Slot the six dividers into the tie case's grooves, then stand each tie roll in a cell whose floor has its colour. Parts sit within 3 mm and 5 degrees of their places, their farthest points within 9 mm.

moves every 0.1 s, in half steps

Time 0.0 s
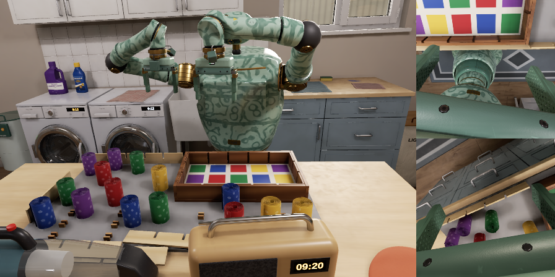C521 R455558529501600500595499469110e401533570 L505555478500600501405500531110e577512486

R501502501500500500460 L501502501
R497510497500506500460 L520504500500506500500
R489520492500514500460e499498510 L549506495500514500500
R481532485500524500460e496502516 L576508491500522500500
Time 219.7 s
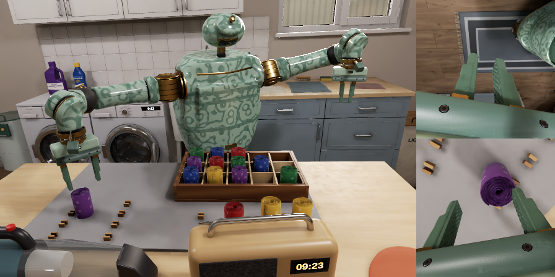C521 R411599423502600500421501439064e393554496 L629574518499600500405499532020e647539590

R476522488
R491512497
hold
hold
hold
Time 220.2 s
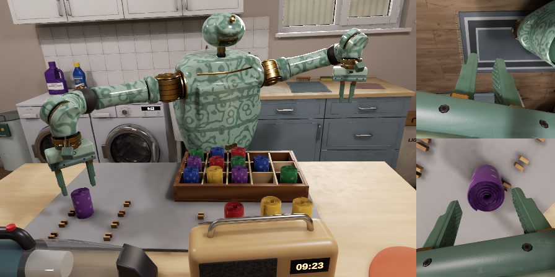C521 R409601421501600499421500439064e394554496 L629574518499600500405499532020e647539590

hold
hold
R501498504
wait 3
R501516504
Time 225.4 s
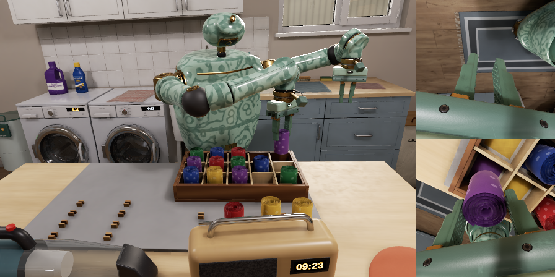C521 R561591477500600500421500439048e493553465 L629574518499600500405499532020e647539590

hold
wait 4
R501502501
hold
hold
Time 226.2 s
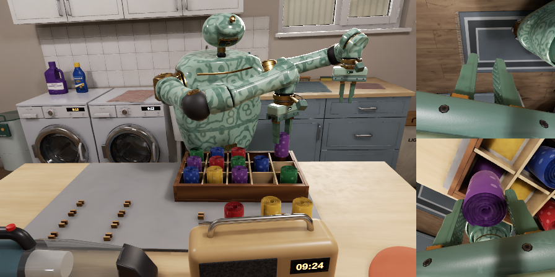C521 R561593476501600500421501438048e493555465 L629574518499600500405499532020e647539590

R500502503
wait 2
R501520501
R501542501
R501552501
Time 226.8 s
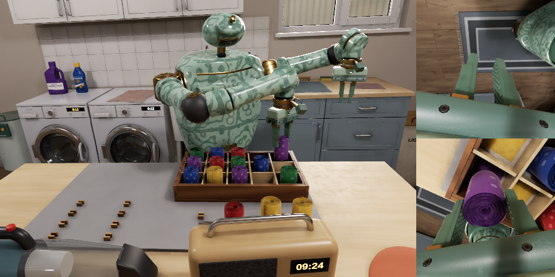C521 R561597476501600500421501438048e493558464 L629574518499600500405499532020e647539590

R501550501
R503540503
R501526504
R501514504
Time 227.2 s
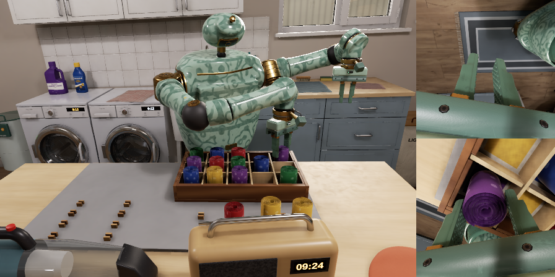C521 R561606476501600500421501438048e492563465 L629574518499600500405499532020e647539590

hold
hold
R501502501500498500516
hold
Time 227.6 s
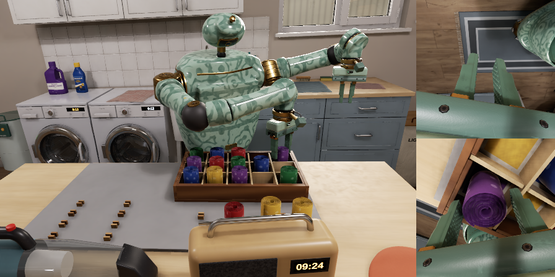C521 R561606476501600500422501438064e492563465 L629574518499600500405499532020e647539590

hold
hold
R501496504
R501476504
R501454504
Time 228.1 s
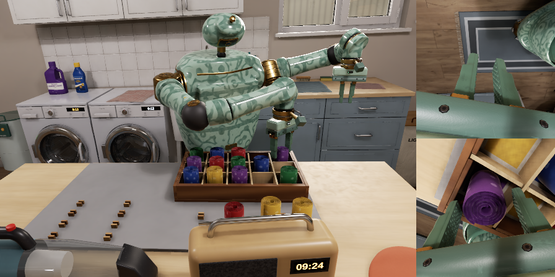C521 R561604476501600500422501438064e492562464 L629574518499600500405499532020e647539590

R503450503
R501458501
R501476501
hold
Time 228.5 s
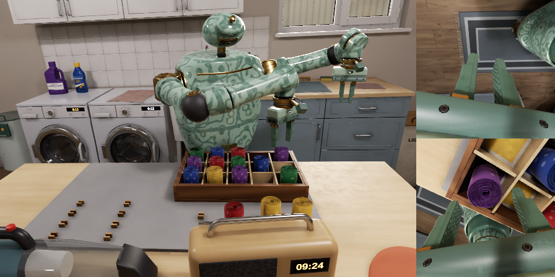C521 R561595476501600500422501438064e493556464 L629574518499600500405499532020e647539590

hold
hold
B500500504
B501501516
B502503533
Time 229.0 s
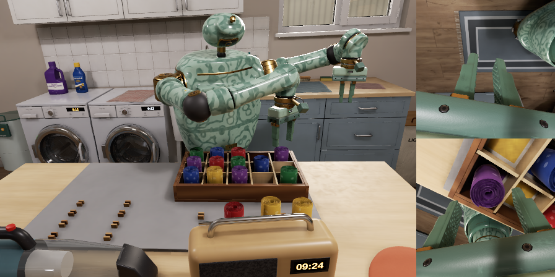C521 R563595477501600500423501436064e496555464 L630574520499600500405499530020e647539593

B502504548
B502504558
R507496518499500501500 B504504566
B506504568
